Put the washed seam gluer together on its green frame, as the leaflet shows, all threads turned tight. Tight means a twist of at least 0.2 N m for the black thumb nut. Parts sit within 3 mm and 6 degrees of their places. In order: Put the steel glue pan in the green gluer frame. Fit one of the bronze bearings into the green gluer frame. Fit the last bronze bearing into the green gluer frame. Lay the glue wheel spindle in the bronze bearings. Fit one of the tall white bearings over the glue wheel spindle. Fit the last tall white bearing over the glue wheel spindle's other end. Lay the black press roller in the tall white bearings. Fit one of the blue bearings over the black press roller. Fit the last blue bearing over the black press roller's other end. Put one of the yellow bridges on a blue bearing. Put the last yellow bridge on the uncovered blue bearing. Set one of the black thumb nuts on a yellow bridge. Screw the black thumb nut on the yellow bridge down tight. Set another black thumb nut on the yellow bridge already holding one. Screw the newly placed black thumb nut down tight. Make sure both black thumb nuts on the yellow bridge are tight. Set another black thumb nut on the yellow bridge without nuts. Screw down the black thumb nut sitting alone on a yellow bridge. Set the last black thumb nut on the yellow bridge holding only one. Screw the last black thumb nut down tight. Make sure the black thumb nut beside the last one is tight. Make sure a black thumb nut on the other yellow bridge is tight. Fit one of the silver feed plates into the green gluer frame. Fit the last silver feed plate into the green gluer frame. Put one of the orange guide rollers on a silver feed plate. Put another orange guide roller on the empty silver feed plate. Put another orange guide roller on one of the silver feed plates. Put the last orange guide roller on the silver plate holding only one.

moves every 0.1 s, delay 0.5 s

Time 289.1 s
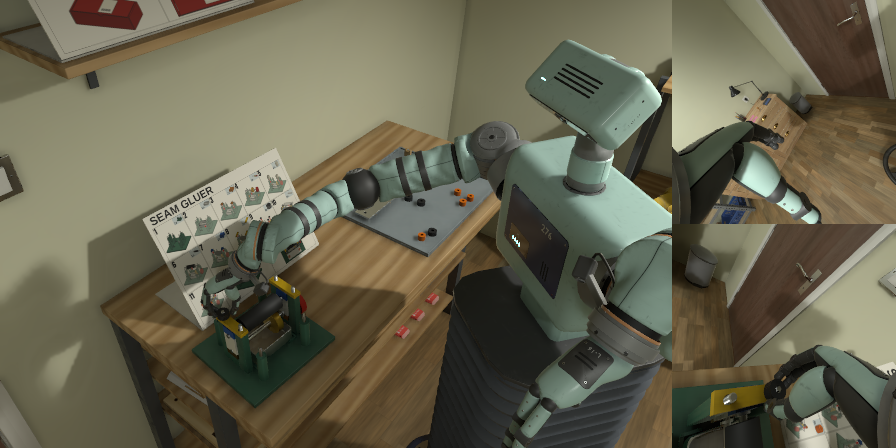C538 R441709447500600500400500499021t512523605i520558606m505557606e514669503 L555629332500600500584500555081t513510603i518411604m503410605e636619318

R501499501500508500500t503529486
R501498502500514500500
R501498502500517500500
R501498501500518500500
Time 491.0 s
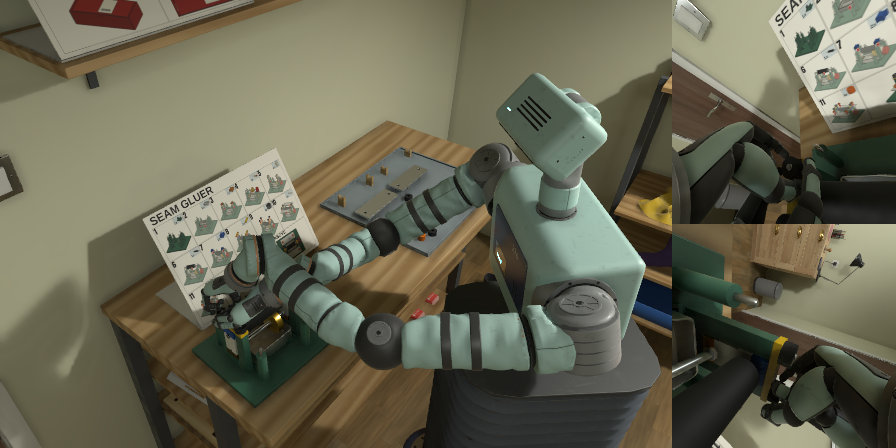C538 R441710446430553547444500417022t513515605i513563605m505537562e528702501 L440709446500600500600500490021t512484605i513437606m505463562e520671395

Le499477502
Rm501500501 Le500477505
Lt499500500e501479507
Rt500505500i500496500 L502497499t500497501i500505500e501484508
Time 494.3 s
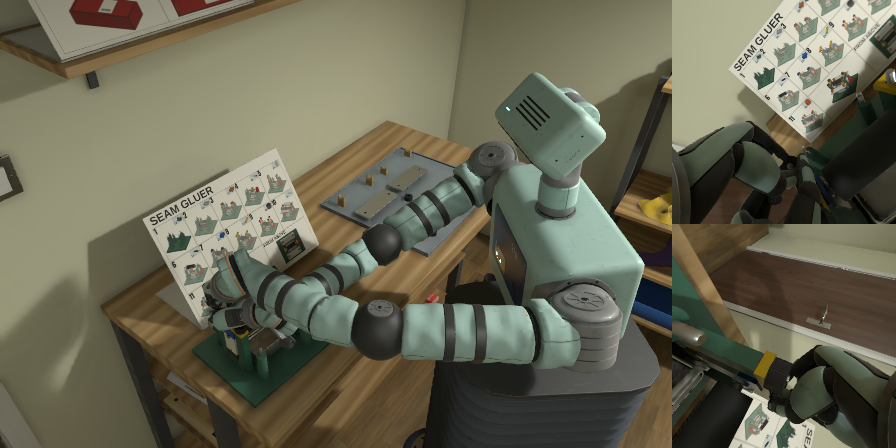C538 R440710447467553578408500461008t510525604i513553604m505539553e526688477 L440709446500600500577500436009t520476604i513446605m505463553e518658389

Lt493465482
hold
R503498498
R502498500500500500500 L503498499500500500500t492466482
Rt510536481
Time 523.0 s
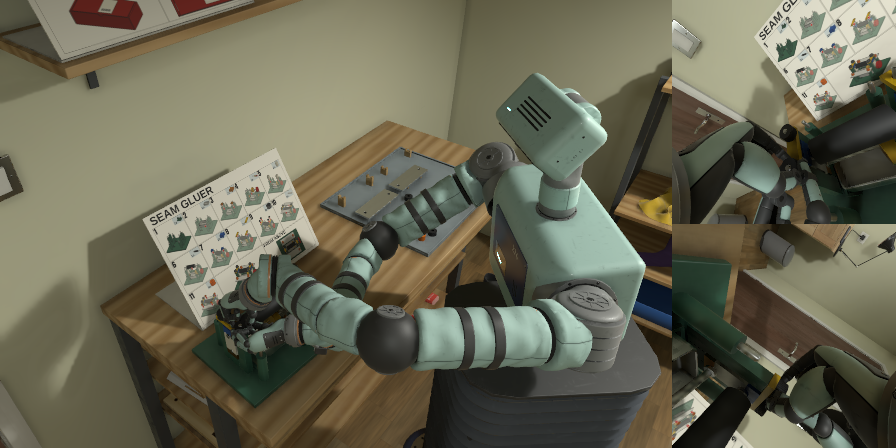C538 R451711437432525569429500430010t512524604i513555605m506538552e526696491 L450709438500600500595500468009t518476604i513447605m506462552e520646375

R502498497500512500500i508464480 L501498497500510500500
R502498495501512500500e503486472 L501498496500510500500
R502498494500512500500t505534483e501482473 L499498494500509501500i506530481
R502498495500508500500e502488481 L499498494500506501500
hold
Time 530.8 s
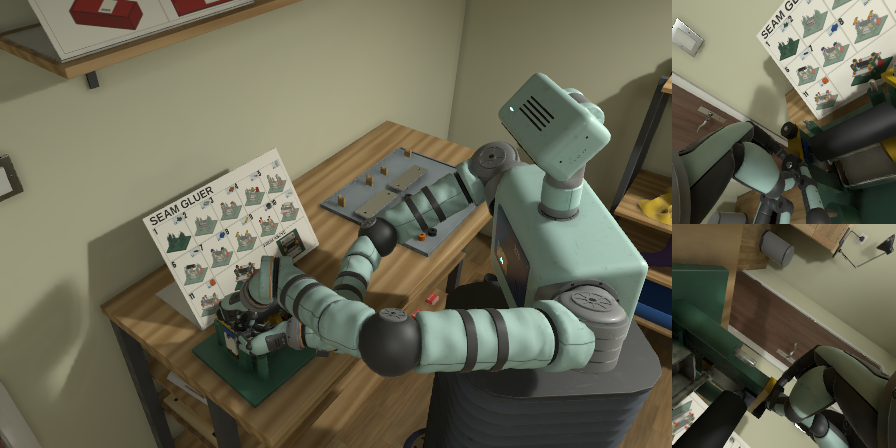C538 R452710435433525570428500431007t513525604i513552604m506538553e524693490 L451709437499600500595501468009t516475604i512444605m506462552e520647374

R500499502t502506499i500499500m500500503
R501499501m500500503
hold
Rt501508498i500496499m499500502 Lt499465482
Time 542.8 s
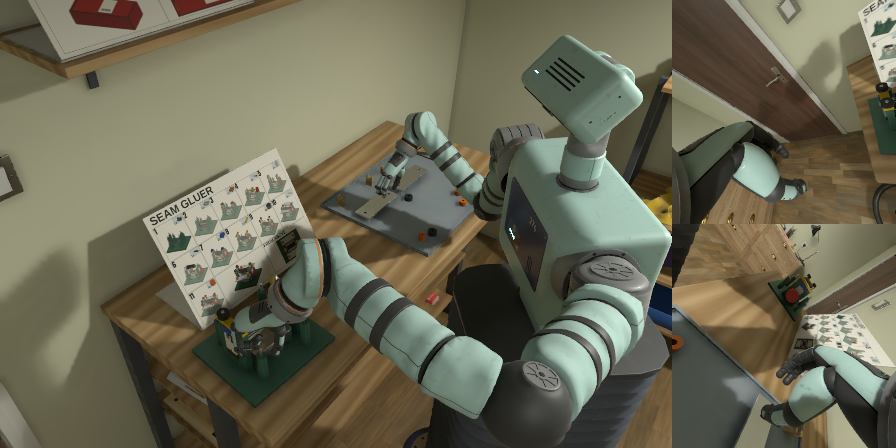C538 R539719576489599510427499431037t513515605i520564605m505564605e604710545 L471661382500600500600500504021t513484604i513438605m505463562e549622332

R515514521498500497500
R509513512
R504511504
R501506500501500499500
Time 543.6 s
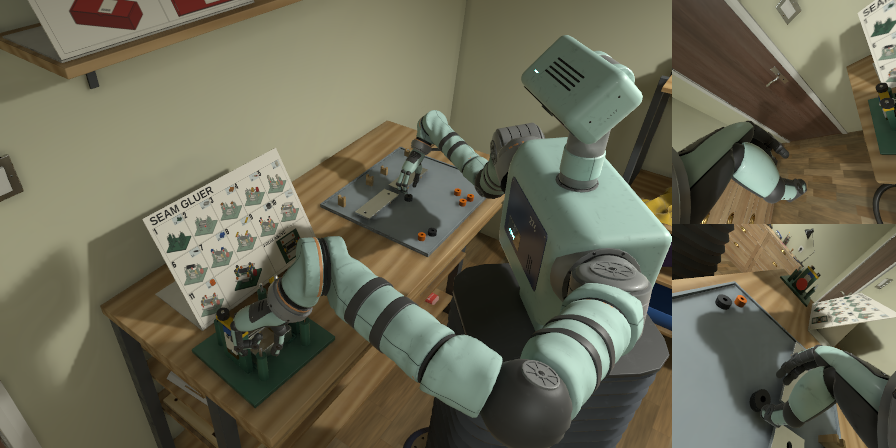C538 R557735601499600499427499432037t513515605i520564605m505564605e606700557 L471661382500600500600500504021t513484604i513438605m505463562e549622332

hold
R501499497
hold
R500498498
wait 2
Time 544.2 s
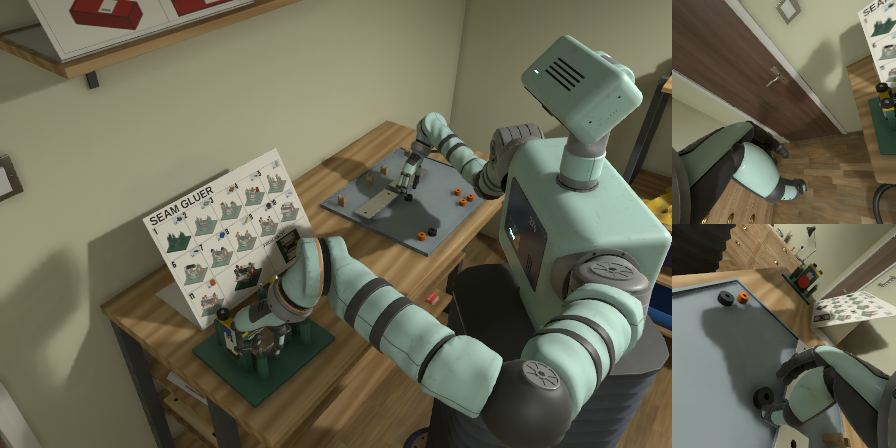C538 R557736601500600500427500432037t513515605i520564605m505564605e605701557 L471661382500600500600500504021t513484604i513438605m505463562e549622332

R501499500500502500500
R501501500500504500500
R501502500500506500500
R502504501500507500500e495506493
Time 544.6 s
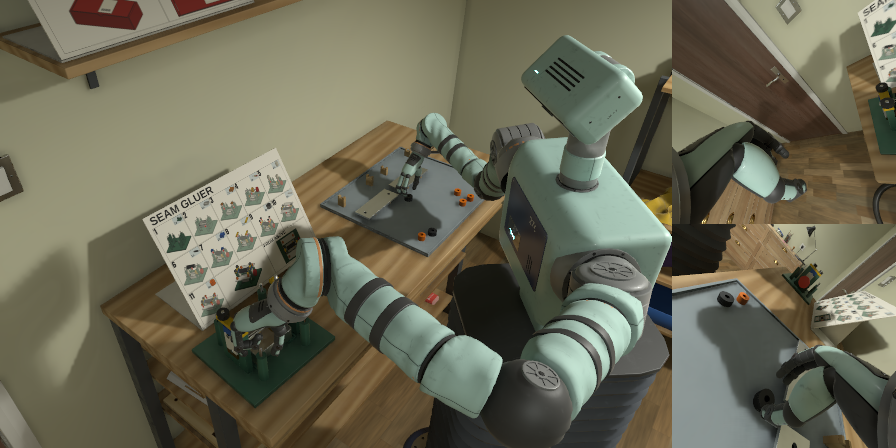C538 R557736601500600500427500432037t513515605i520564605m505564605e605701556 L471661382500600500600500504021t513484604i513438605m505463562e549622332

R501507500500506500500
R500509499500504500500
R501509499
R501507500
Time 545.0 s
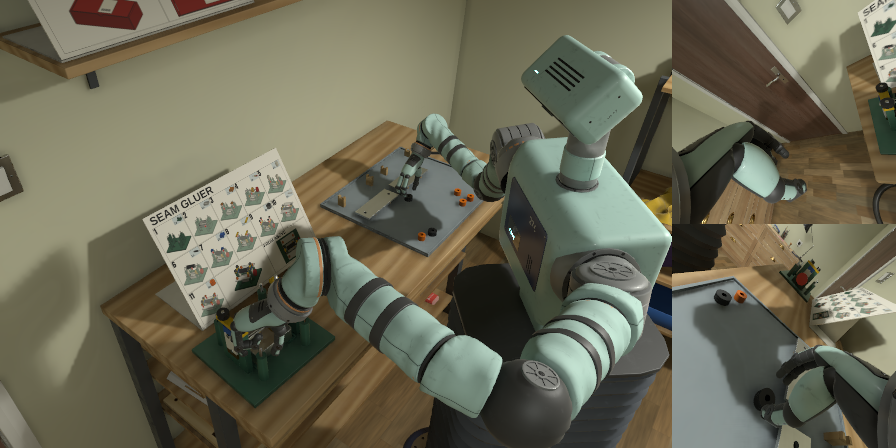C538 R557737601500600500424500435037t513515605i520564605m505564605e605702556 L471661382500600500600500504021t513484604i513438605m505463562e549622332

R501503500
hold
hold
Rt500506500i500495500m500495500
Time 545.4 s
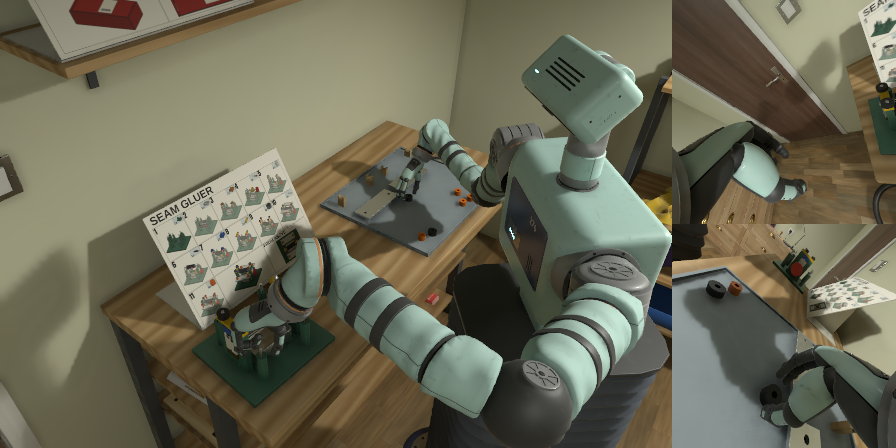C538 R557741601500600499419500441037t513515605i520564605m505564605e603705552 L471661382500600500600500504021t513484604i513438605m505463562e549622332

hold
Rt500505500i500495500m500495500
Rt500504500i500495500m500495500
Rt500504500i500495500m500495500
Rt500504500i500495500m500495500
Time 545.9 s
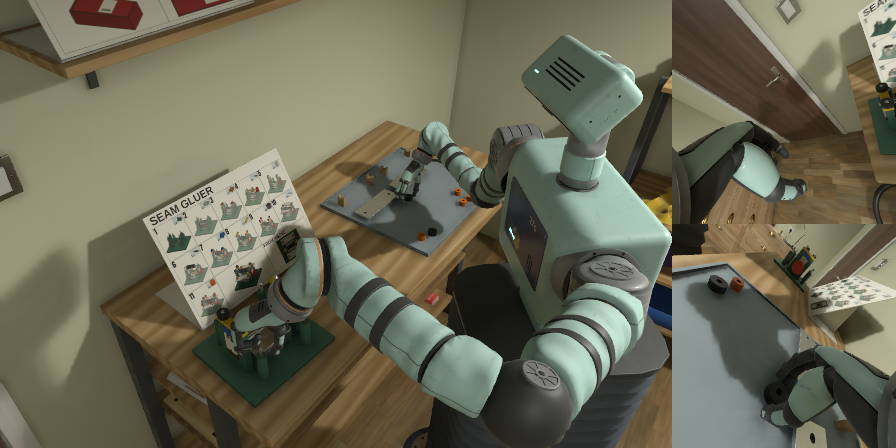C538 R557743601500600500419500441034t513516605i520563605m505563605e602705552 L471661382500600500600500504021t513484604i513438605m505463562e549622332

Rt499500500i500495500m500499500
Rt500504499i500499499m500499499
Rt501511497i499497499m500496498
Rt502518495i499494498m500493497
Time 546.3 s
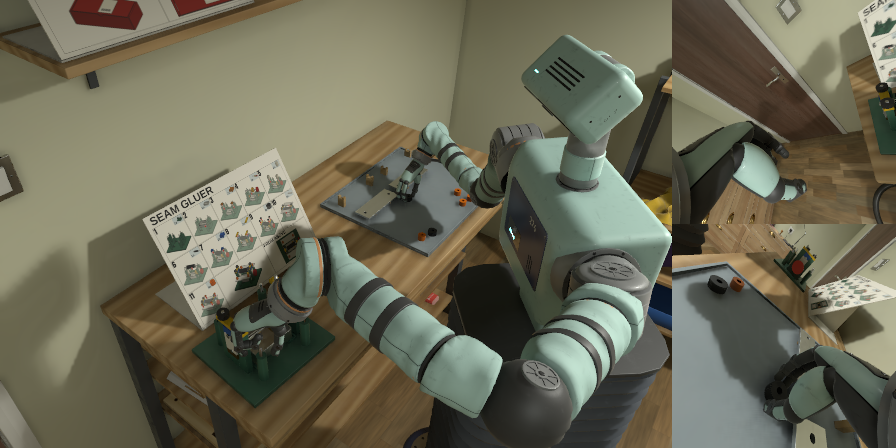C538 R557743601500600500419500441023t513521605i520557605m505557605e602705552 L471661382500600500600500504021t513484604i513438605m505463562e549622332

Ri499493498
Ri499491497m500492497
hold
hold
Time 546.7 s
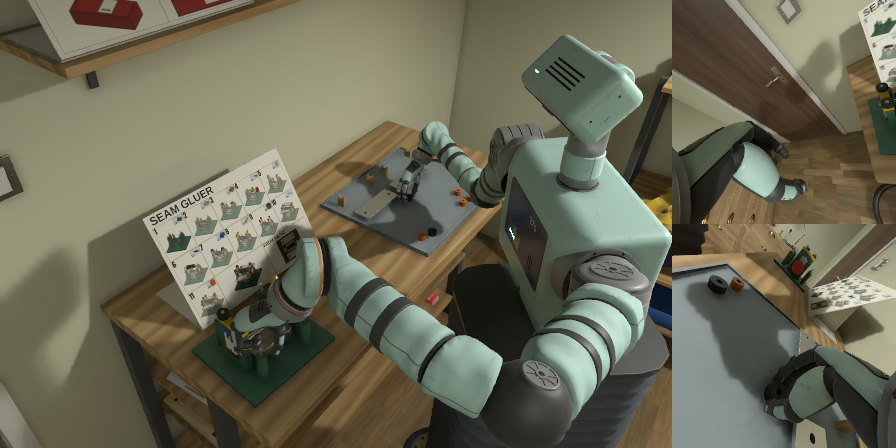C538 R557743601500600500419500441020t513522605i520555605m505555605e602705552 L471661382500600500600500504021t513484604i513438605m505463562e549622332

R501491499i498492498
R501481499
R499472496
R494467490500498501500e510494506
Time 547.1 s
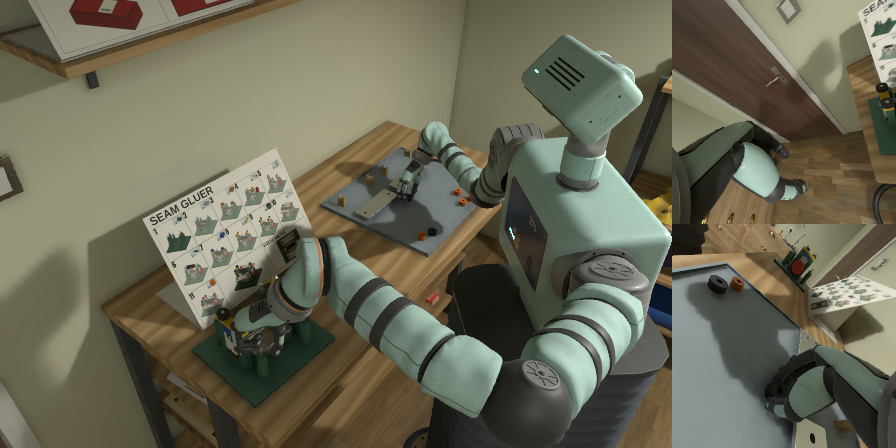C538 R557743601500600500419500441018t513524604i520554605m506555605e602705552 L471661382500600500600500504021t513484604i513438605m505463562e549622332

R485470478500494501500e507497503
R477476466500491500500e504499501
R473480460499490500500
R471482458499489500500
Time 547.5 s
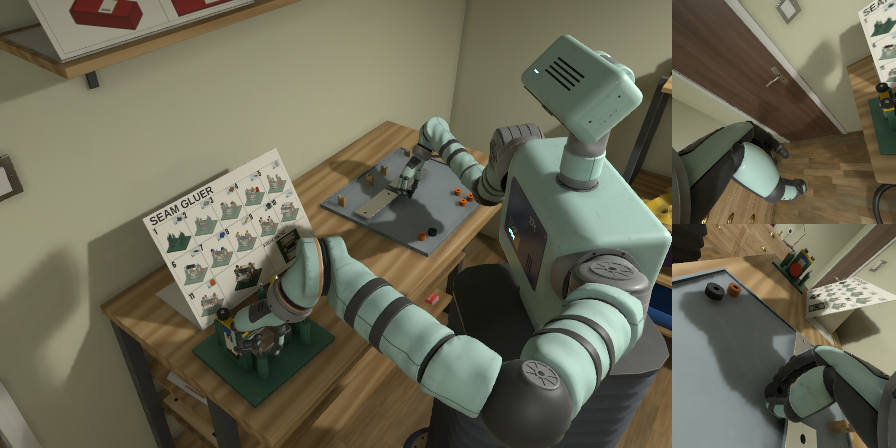C538 R556736601500600500419500441018t513524604i520554605m506555605e606703554 L471661382500600500600500504021t513484604i513438605m505463562e549622332

R471484457499489501500e490501500
R471484458499489501500e485501500
R471483458499489501500e483499503
R470483458499490501500e480497505
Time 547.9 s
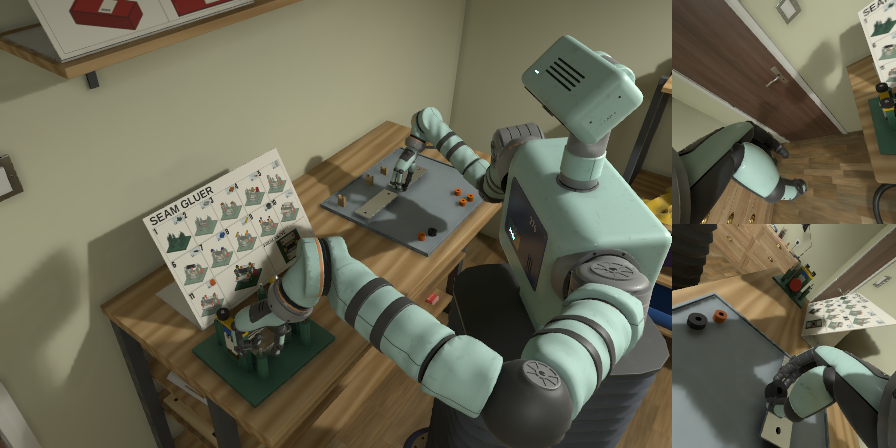C538 R547725588500600501427501432018t513524604i520554605m506555605e608702555 L471661382500600500600500504021t513484604i513438605m505463562e549622332

R470483458499490500500e477497505
R471483458499489500500e472496504
R471483458499489501500e469496503
R471482458499489501500e466494501
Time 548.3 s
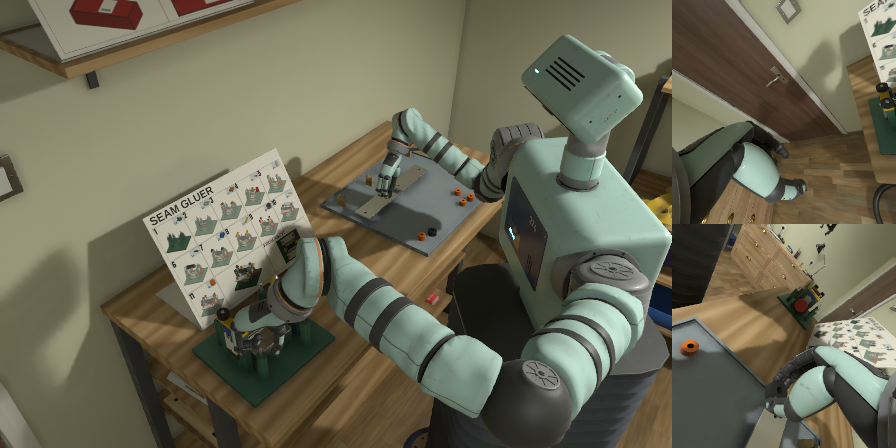C538 R534718569500600501440501420018t513524604i520554605m506555605e603702556 L471661382500600500600500504021t513484604i513438605m505463562e549622332

R471483458499490501500e463494499
R470483458500490501500e460493496
R470484458500489501500e457492493
R470484458499489501500e457492489
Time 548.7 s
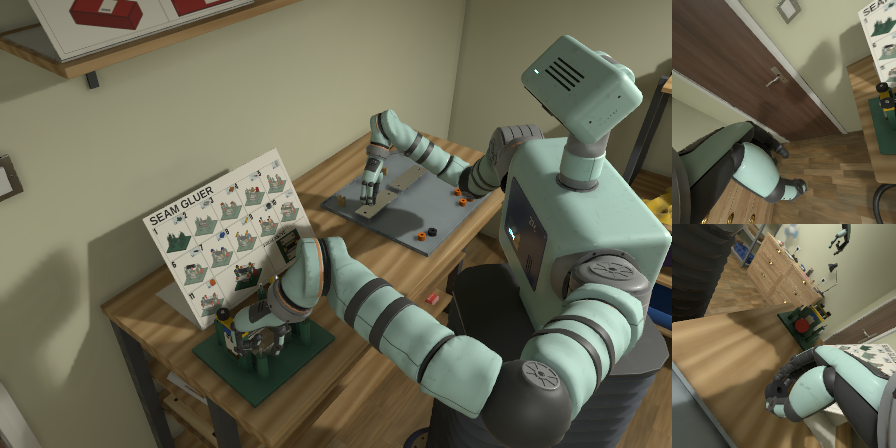C538 R521711551500600500453501412018t513524604i520554605m506555605e591700558 L471661382500600500600500504021t513484604i513438605m505463562e549622332

R470485458499490501500e456492484
R470486457500489501500e456491480
R470488457500489501500e456490476
R469489457499490501500e457490472
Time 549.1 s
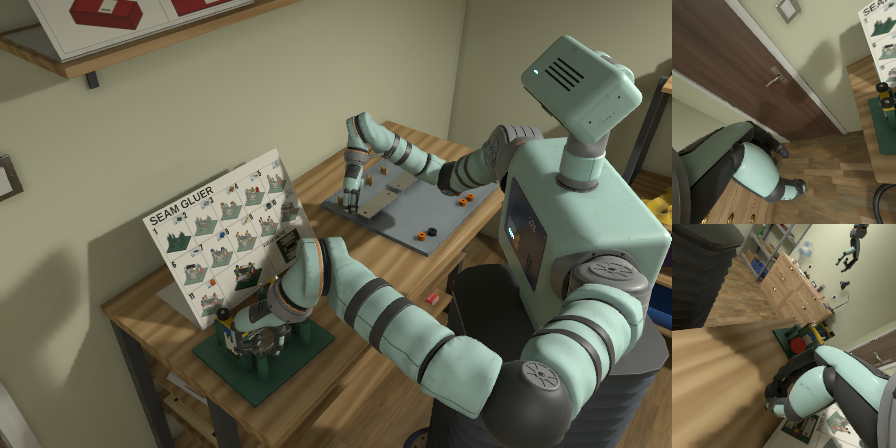C538 R508705532500600501469501405018t513524604i520554605m506555605e574696557 L471661382500600500600500504021t513484604i513438605m505463562e549622332

R469490456499490501500e459489467
R470492456500489501500e461488463
R470494456500489501500e463487459
R470497456499489501500e466485456
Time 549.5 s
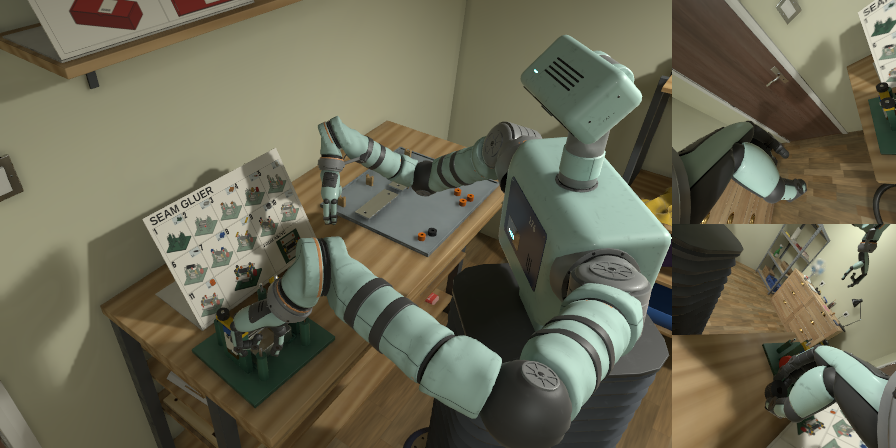C538 R494700513501600501485501401018t513524604i520554605m506555605e556692549 L471661382500600500600500504021t513484604i513438605m505463562e549622332

R471499459500490501500e471483455
R474501463500491501500t503516495
R479504469500493501500
R484507476500495502500
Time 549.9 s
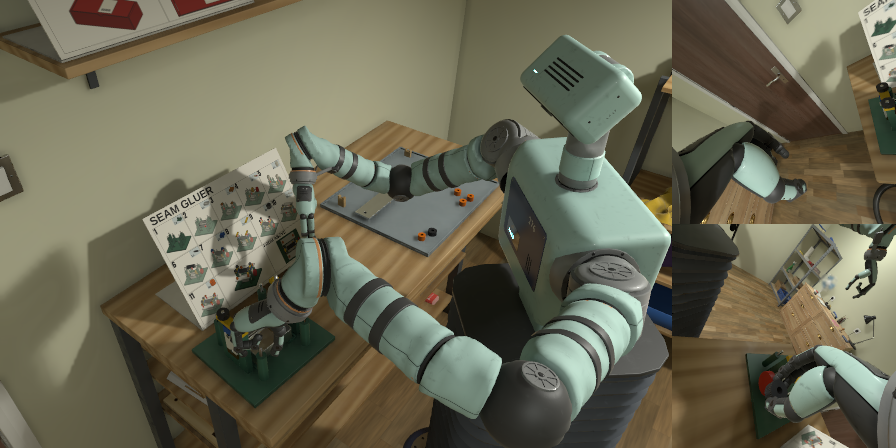C538 R480697494501600500501500400018t513524604i520554605m506555605e539687534 L471661382500600500600500504021t513484604i513438605m505463562e549622332

R491510486500496502500
R497510494
R500505498
hold
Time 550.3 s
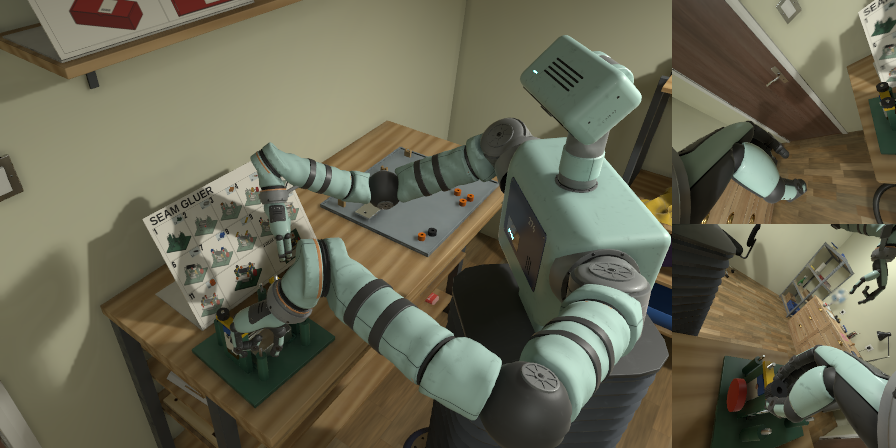C538 R470698479501600500514500401018t513524604i520554605m506555605e530681520 L471661382500600500600500504021t513484604i513438605m505463562e549622332

hold
hold
Rt500516495m499493498
hold
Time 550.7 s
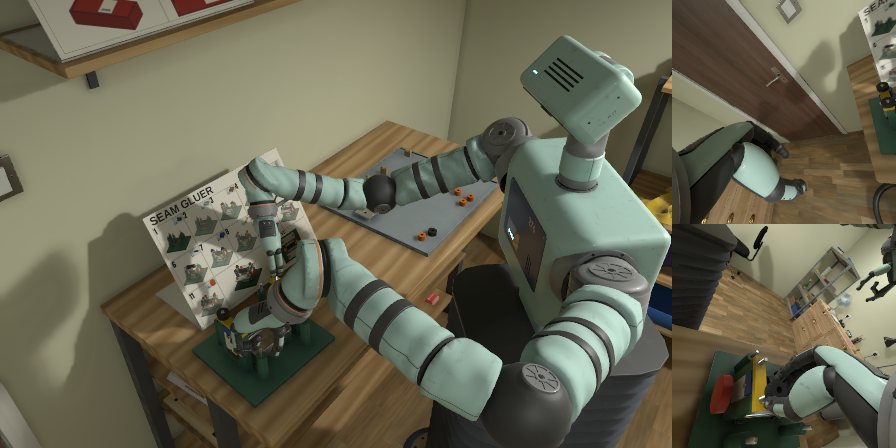C538 R466703474500600500518500402018t514524604i520555605m506555605e527678511 L471661382500600500600500504021t513484604i513438605m505463562e549622332

R502498502
R502498503
hold
hold
hold
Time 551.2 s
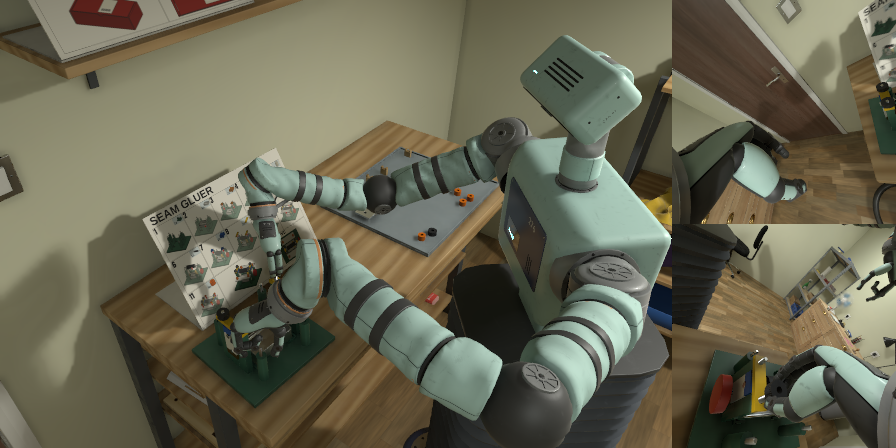C538 R466703474500600500518500402018t513524604i520555605m505555605e527678511 L471661382500600500600500504021t513484604i513438605m505463562e549622332

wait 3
R501500501
R501502501
R501503501
R501504501
R502504501
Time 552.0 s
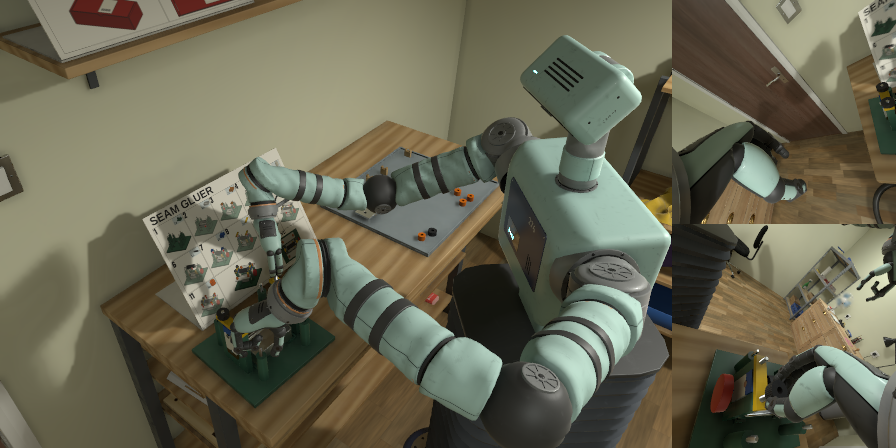C538 R466703474500600500518500402018t513524604i520555605m505555605e527678511 L471661382500600500600500504021t513484604i513438605m505463562e549622332

R502504501
R501503500
R501503500
R502503501
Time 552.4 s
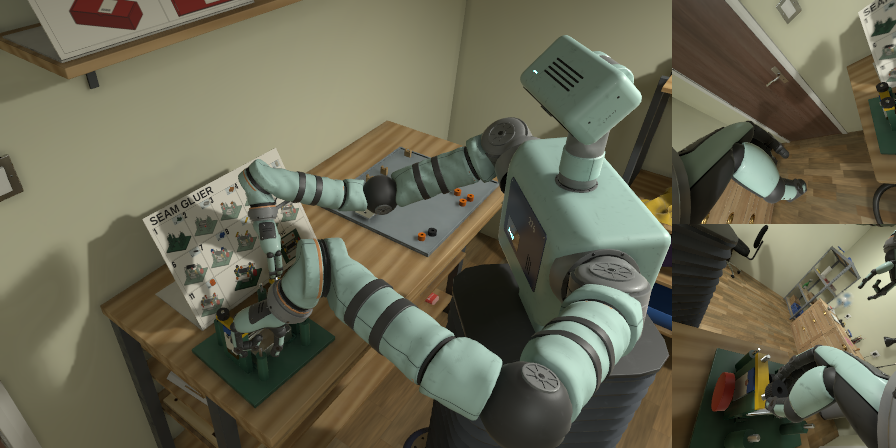C538 R465705474500600500518500402018t513524604i520555605m505555605e527679511 L471661382500600500600500504021t513484604i513438605m505463562e549622332

R502504501
hold
R502500500
hold
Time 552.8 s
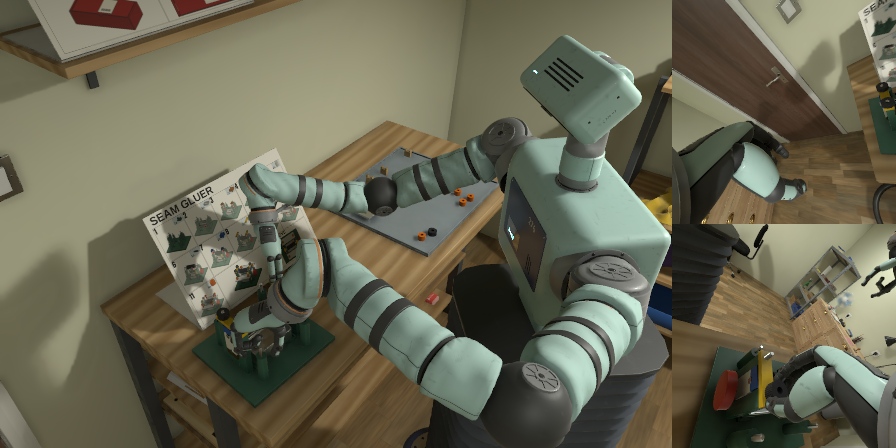C538 R465707474500600500518500402018t513524604i520555605m505555605e527679511 L471661382500600500600500504021t513484604i513438605m505463562e549622332

hold
R501500501500520500500t502518494i499490497m500491497
R501500501500540500500t502524491i498487495m500488495e522533508
R502500501500546500500t502525490
R502501501500547500500t503526490i498486495m500487495
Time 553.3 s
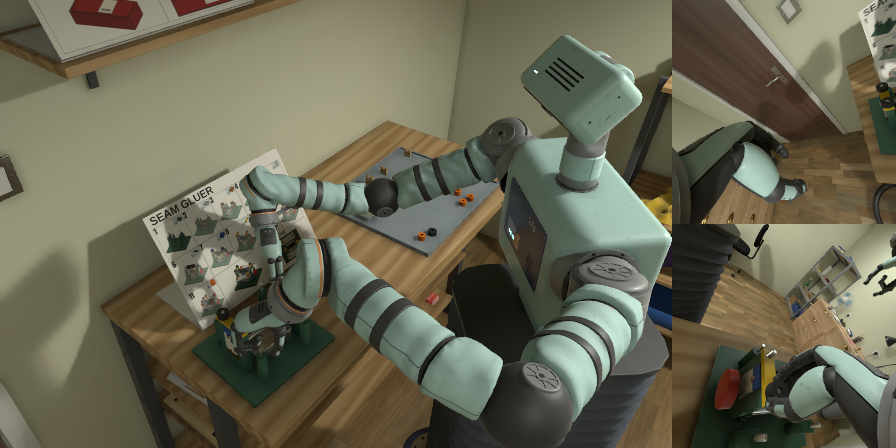C538 R466708474500600500518500402018t513524604i520554605m505555605e528680511 L471661382500600500600500504021t513484604i513438605m505463562e549622332

R501500501500547500500e522525498
R501500501500547500500
R501500501500547500500m499486494e514514497
R501500501500547500500e509509497
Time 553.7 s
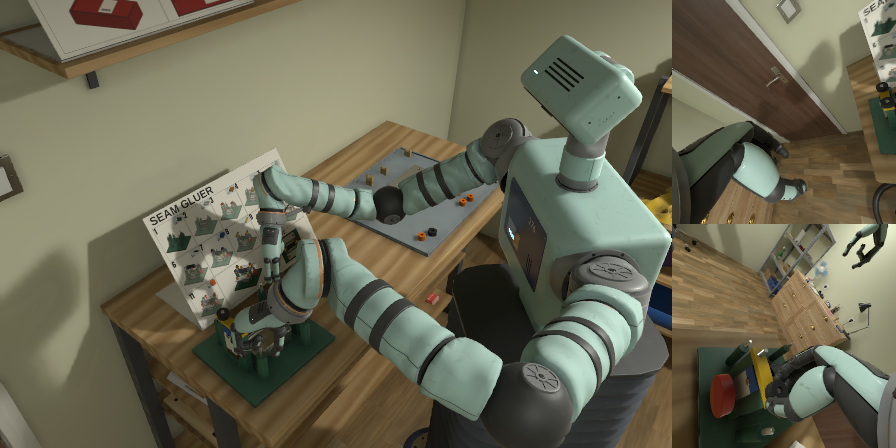C538 R466708474500600501471501404017t512524604i520554605m505555605e535691513 L471661382500600500600500504021t513484604i513438605m505463562e549622332

R502500501499547500500e503503495
R502500501500547500500e497498494
R501500500500548500500e491492492
R502500500500548500500e486487489
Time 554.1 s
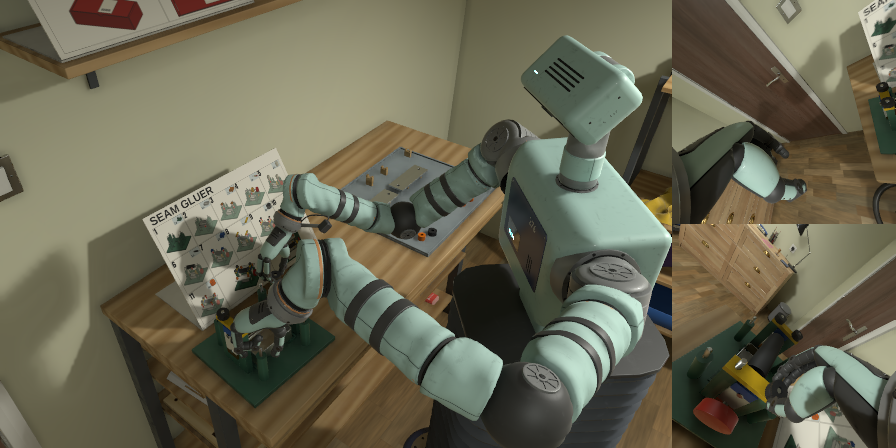C538 R466708474500600501421501439017t512524604i521553605m506555605e542698512 L471661382500600500600500504021t513484604i513438605m505463562e549622332

R501500501500547500500t506526490e487487478
R501500501500543500500t504520493i497490497m499489496
R502499501500527500500t501507498i499497499m500497499
R501499501500506500500t499500500i500501500m500501500
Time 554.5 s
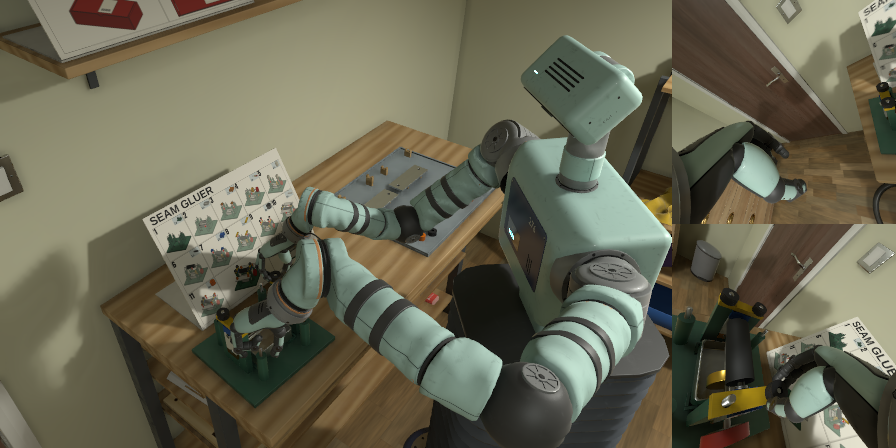C538 R466708474500600500401500516017t511524604i521553605m506555605e542699509 L471661382500600500600500504021t513484604i513438605m505463562e549622332

R501499502500481501500t499499500m500502500e496499529
R501499502500462501500t499499500i500501500m500502500e495495555
R502499502500455500500t499499500i500502500m500502500
R502498501500453499500t499496500i500505500m500504500
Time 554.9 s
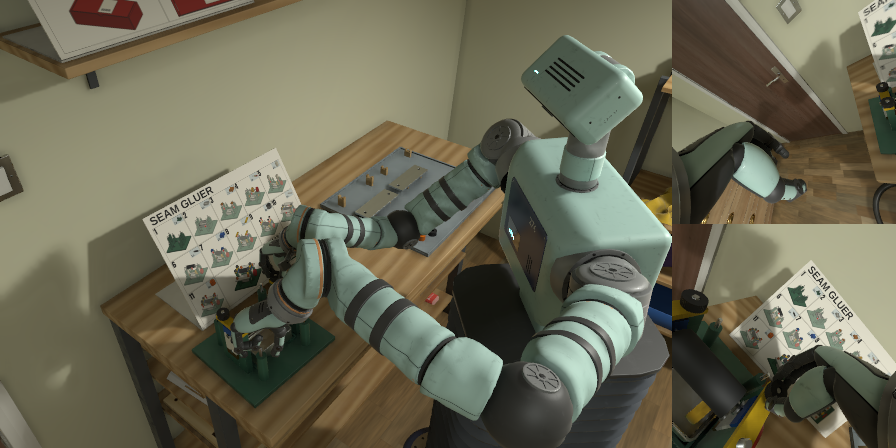C538 R466708474500600500426501567018t513524604i521554605m505555605e539695497 L471661381500600500600500504021t513484604i513438605m505463562e549622332

R501498501499453499500t500496500i500506500
R501498501499453500500t501497500i499503500
R501498500499453500500t501499500
R501498501499453500500t501500500
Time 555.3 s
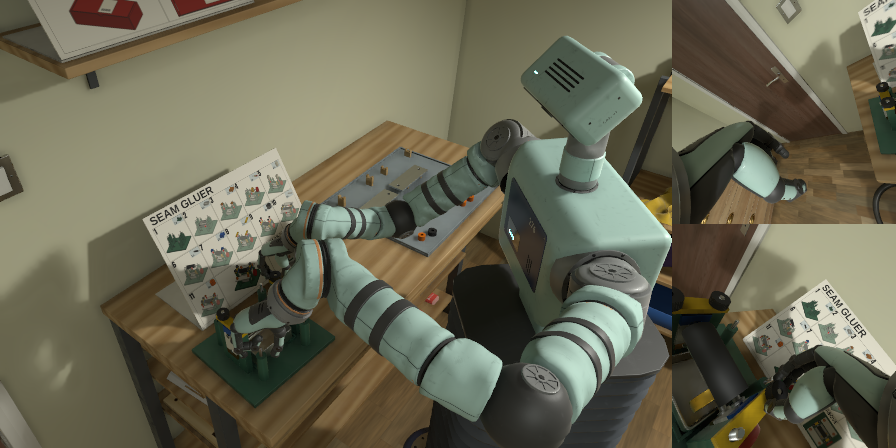C538 R465709474500600500407500536023t512521605i521556605m505557606e538695509 L471661382500600500600500504021t513484604i513438605m505463562e549622332

R501498501499453500500
R500498501499453500500
R500498501499454500500e485486488
R501497500499454500500t500504500i500498500m500497500
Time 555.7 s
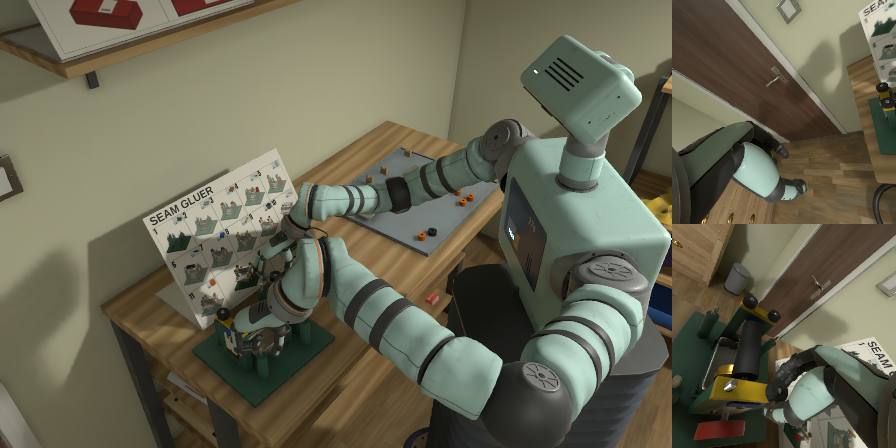C538 R466709474501600501410501457030t512518605i520561605m505561606e539689530 L471661382500600500600500504021t513484604i513438605m505463562e549622332

R501497499499453500500t500506500i500495500m500494500
R501498500499457500500
R502498499500474500500t500504500i500495500m500496500
R502498500500496501500t501509498i499497499m500496498
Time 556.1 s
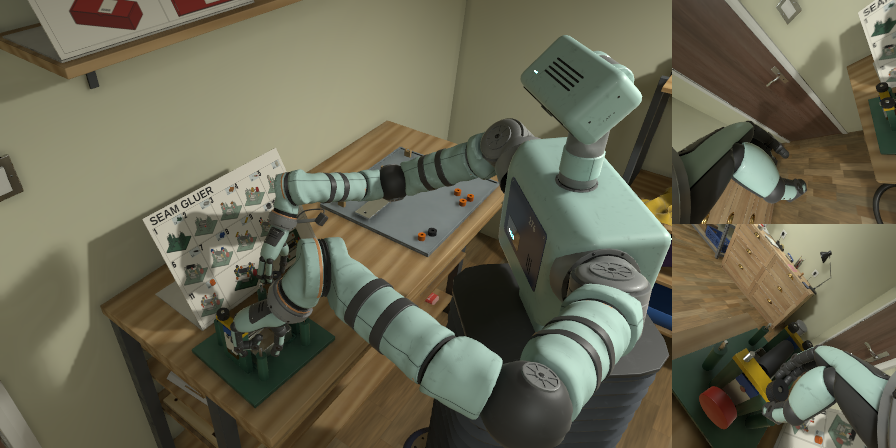C538 R466709475500600501452501412030t513518605i520561605m505561606e536684532 L471661382500600500600500504021t513484604i513438605m505463562e549622332

R502498501500521501500t502520493i499493497m500492496
R502498501501540500500t502524491i499491497m499491496
R502498501500547500500t502520493i499492498e520522522
R502498500499548500500t503521492i499490497m499489496
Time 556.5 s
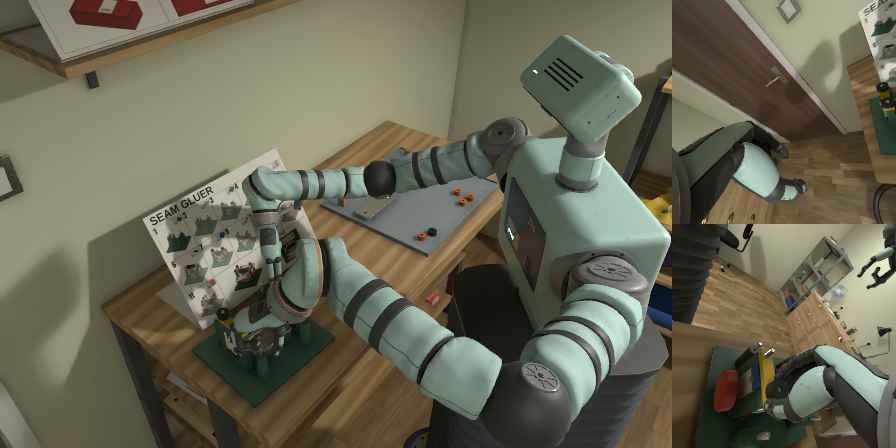C538 R465709474501600500517500401022t513521605i520556605m505556606e526674521 L470661382500600500600500504021t513484604i513438605m505463562e549622332

R501498500499549500500
R501498499500549500500t503520493e510512504
R501498499500549500500t502519493m500490496
R501498500500549500500t502518494i498491498m501491497
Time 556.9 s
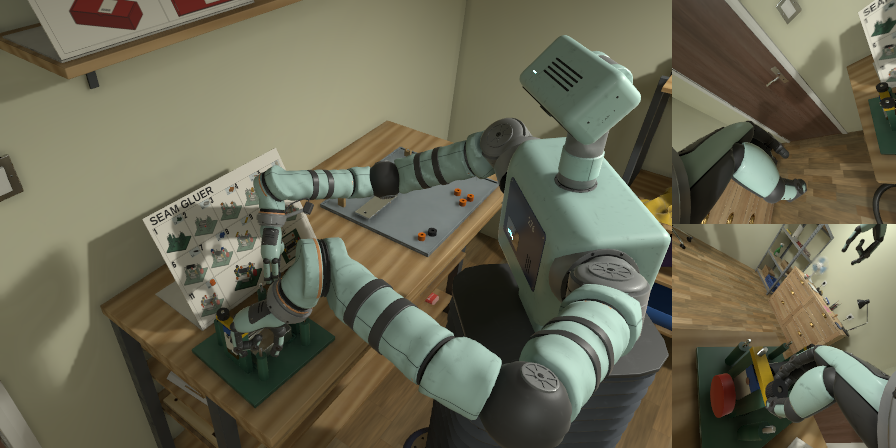C538 R466709475500600501468501405018t512525604i520556605m505555605e533681530 L471661382500600500600500504021t513484604i513438605m505463562e550622332

R501498500500549501500t502517495i498492498m501492497e498511476
R501498500500549501500t502516495i498492498
R501498500500549500500t502515495i499493498m499493497
R501498500501545500500t501511497i499495499m499495498
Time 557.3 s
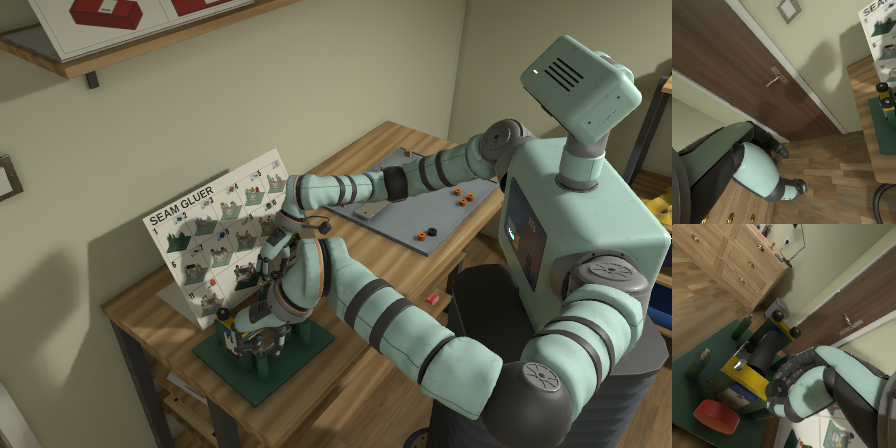C538 R466709474501600500412501452018t513524604i521555605m504555605e538687533 L471661382500600500600500504021t513484604i513438605m505463562e549622332

R501498500501527500500t500504499i500498499m500498499
R501498500501505500500t500501500i500501500m501501500
R501498501501480500500t501499500i500502500m501501500
R501498501500461500500t501499500i500502500m500502500
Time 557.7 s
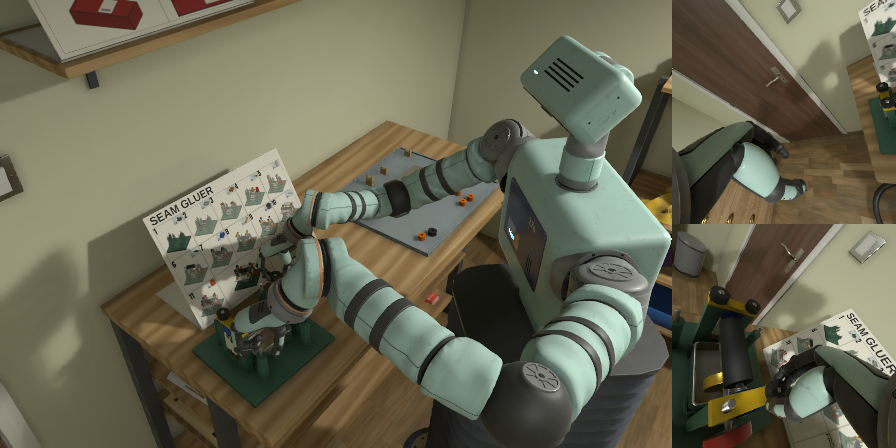C538 R466709475500600499401500516019t513524604i520555605m506555605e538691524 L471661382500600500600500504021t513484604i513438605m505463562e549622332

R502498502500453500500t500498500i500503500m500502500
R502499502500451500500t500497500i500504500m500504500
R501499501500450500500i500501500
R500498500499450500500t500498500i500501500m500502500
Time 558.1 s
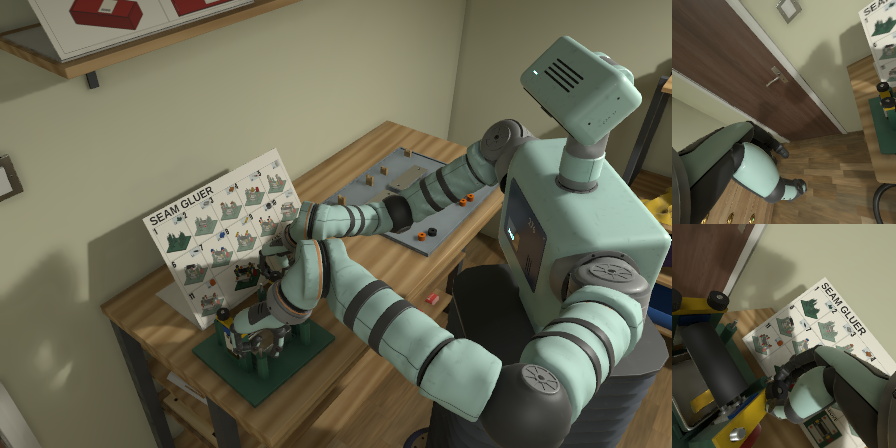C538 R465709474500600500406500535022t512522605i520557605m506556605e537693516 L471661382500600500600500504021t513484604i513438605m505463562e549622332

R500497500499451500500
R501498501499451500500e491489496
R501498501499451500500
R501498500499451500500t500504500i500498500m500497500
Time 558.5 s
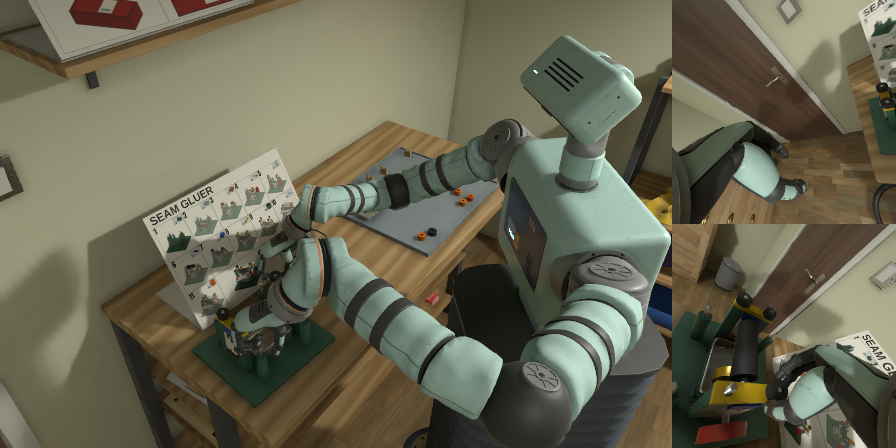C538 R466709474500600501407500463028t513519605i520560605m506560605e538687532 L471661382500600500600500504021t513484604i513438605m505463562e549622332

R501498500500451500500t500506500i500496500m500495500
R501498500500455500500t500506500m500495500
R501498500500473500500i500496500m500496500
R501498500500495500500t500505499i499499500m500498499
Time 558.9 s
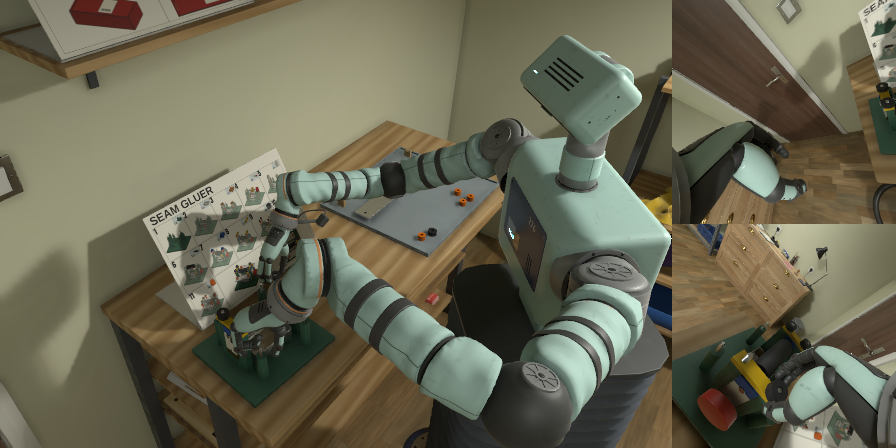C538 R466709475500600500457500409029t512518605i520560605m506561605e534681532 L471661382500600500600500504021t513484604i513438605m505463562e549622332

R502498500500521500500t501515495i499495498m499494497
R502498501500540500500t502524491i499491497m499490496e519523525
R502498501500547500500t503522492m499492497
R502498500500549500500t504522491i499490497m500490496
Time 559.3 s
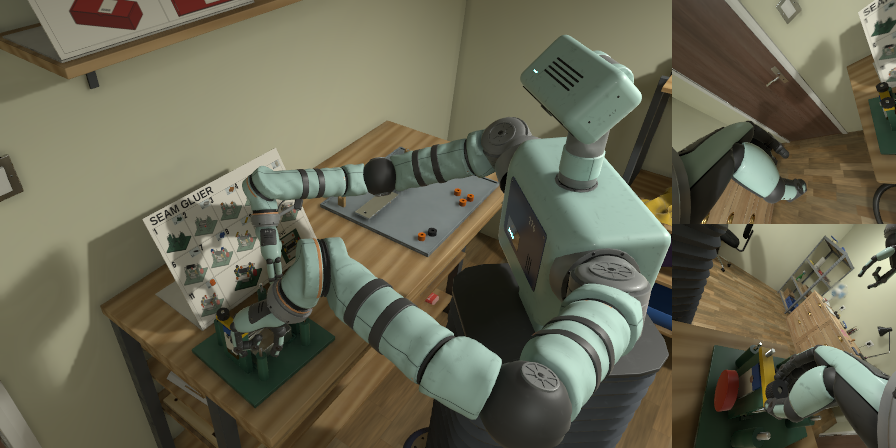C538 R465709475500600500517500401021t513522605i520557605m506556606e526673522 L470661382500600500600500504021t513484604i513438605m505463562e549622332

R502498499500549501500t504522492m500489496e515513514
R501497499500549501500t504521492
R501498499500549500500e505509496
R501498499500549500500t503519494i498491498m499491497
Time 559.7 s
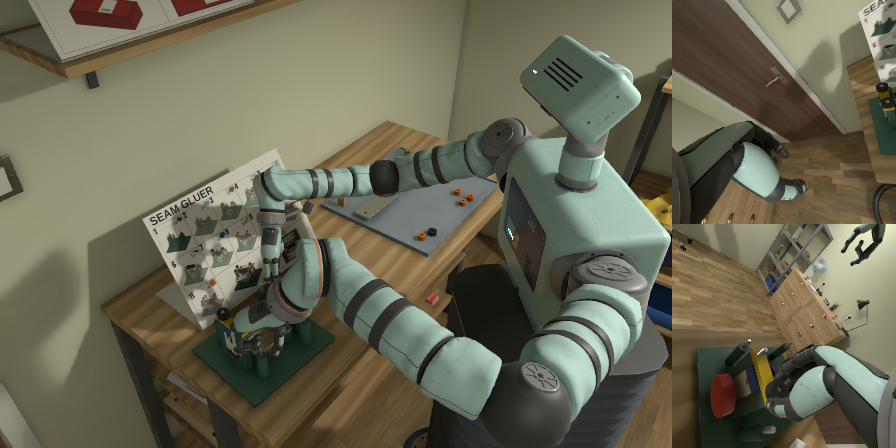C538 R465709475501600500469501405018t512525604i520556605m505555605e533680531 L471661382500600500600500504021t513484604i513438605m505463562e549622332

R501498500500549501500t503518494i498492498
R501498500500549501500t503517494m500492497
R500498500500549500500t503516495i499493498m500493497
R500498500501546500500t502515496m500494498
